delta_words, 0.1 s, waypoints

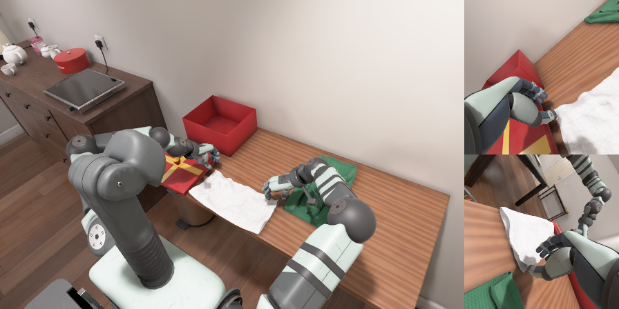R 55 811 650, -15 97 17, -98 -18 13, 27, tips 12 19 105, 18 59 105, 4 59 105, -11 60 102. L -163 796 825, 20 98 -1, -53 10 -85, 27, tips 13 -19 104, 18 -59 105, 3 -59 105, -10 -60 102. Base. Camera 863, -8 67 73, 99 11 0

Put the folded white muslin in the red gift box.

R left 1 up 14 tipaway 0 open 1t500500500i500500500m500500500r500500500 L right 1 up 15 near 1 cw 7 tipleft 1 open 1t500501500i500500500m501500500r499501500 B500500500
